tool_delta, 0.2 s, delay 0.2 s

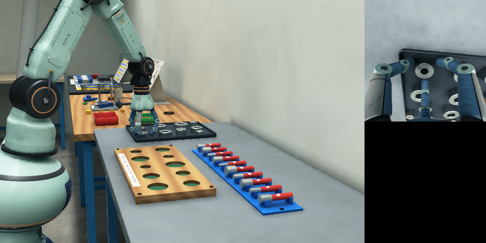R -151 368 1551, 0 100 0, 15 0 99, 53, tips 0 -35 147, 30 17 146, -30 17 146. Base. Camera 380, 0 20 98, 100 0 0

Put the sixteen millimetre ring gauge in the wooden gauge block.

R500500502500500500480t500509500i492495500m507496500
